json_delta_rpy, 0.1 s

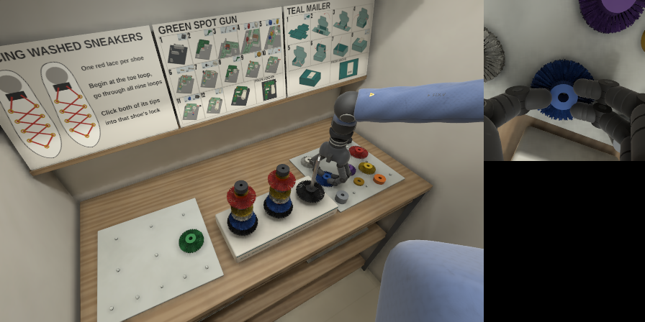R 770 -84 822, 0 -1 -100, -54 -84 1, 22, tips 0 -26 158, 15 19 160, -15 18 160. Base. Camera 65 141 1542, 72 13 -68, 15 -99 -2

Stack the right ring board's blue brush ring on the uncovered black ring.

{"arm": {"position": {"x": 0.1, "y": -0.2, "z": 8.9}, "grip": 0.05}}
